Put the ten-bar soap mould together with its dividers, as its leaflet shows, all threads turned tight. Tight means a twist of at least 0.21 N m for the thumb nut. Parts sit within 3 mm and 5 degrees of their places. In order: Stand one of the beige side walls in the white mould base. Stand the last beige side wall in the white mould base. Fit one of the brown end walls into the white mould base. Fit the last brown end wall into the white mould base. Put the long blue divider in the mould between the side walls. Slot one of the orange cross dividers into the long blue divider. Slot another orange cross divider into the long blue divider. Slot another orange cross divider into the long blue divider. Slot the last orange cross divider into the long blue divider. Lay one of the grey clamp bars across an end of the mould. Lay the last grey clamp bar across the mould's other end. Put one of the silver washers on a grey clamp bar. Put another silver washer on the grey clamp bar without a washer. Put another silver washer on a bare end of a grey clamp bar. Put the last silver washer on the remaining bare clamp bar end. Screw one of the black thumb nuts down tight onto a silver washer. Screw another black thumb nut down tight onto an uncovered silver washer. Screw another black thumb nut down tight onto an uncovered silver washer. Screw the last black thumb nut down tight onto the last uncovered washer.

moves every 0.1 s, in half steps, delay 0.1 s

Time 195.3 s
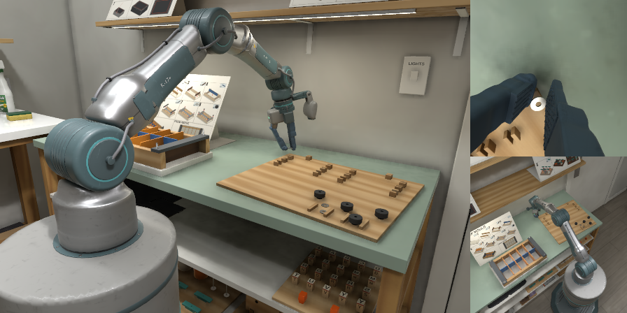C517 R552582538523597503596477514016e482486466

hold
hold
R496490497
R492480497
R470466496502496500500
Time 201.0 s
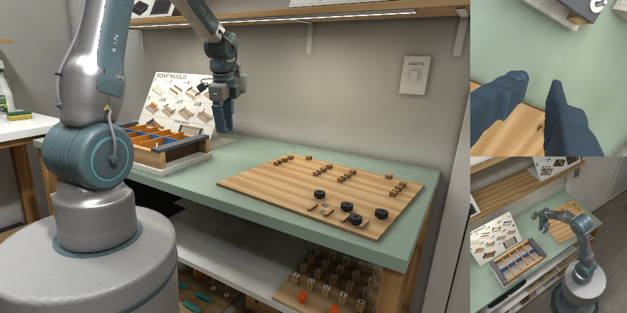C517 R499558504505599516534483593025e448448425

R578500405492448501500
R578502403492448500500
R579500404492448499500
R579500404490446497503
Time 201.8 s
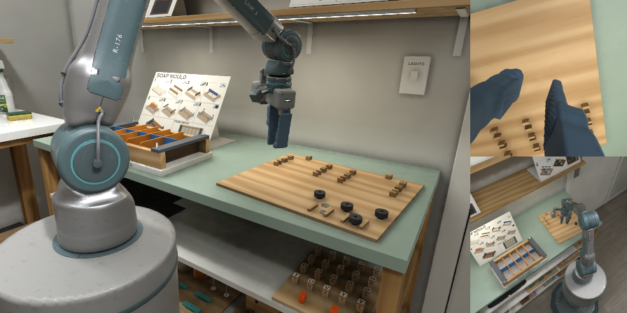C517 R532559465498600507462493592031e461450418

R581500404492448494500
R578510408492450494500
R572530415493452493500
R552554437494464495500
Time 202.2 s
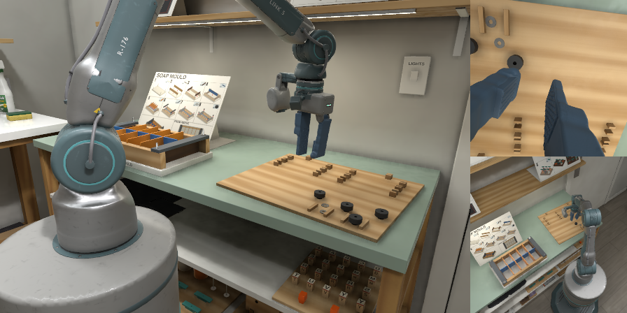C517 R548562447499600503432498573034e470452415

R528576466496482496500
R507576490497494497500
R499558499
R497530500
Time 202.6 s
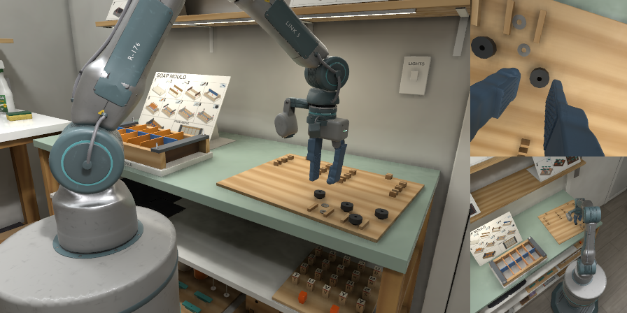C517 R551575442500600501426499567034e477456416

hold
hold
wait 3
R496498501
hold
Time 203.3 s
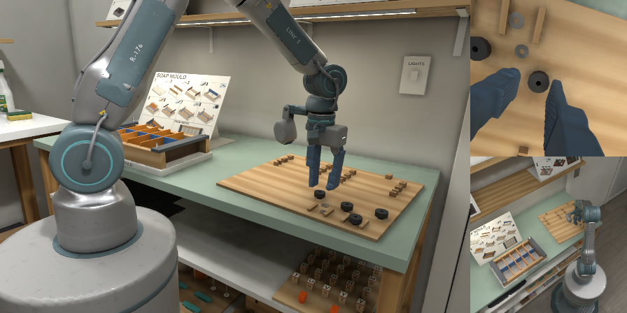C517 R551578442501600501426500567034e479457417

hold
hold
R497512497
R496528498
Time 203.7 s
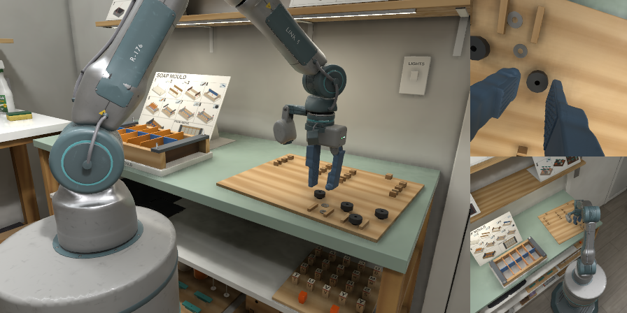C517 R551578443501600501426500567034e479457417

R496534498
R497524500500500500500
R499512499
R499502499
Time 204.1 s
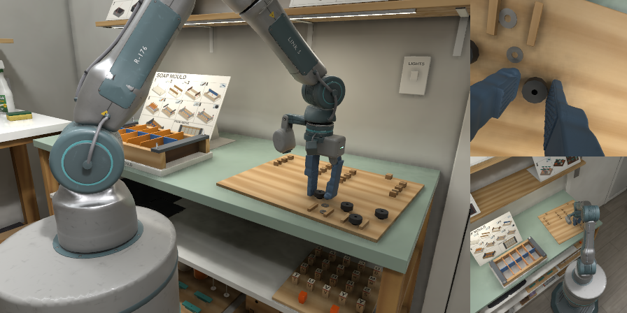C517 R551584443500600501426500567034e482459418

hold
R497496500500500500486
hold
hold
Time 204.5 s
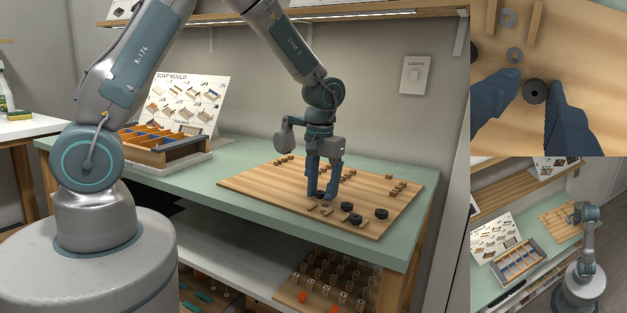C517 R551585443500600501426500567026e482459418

hold
R499494499
R499474499500500500493
R499454501500500500504
R506452519
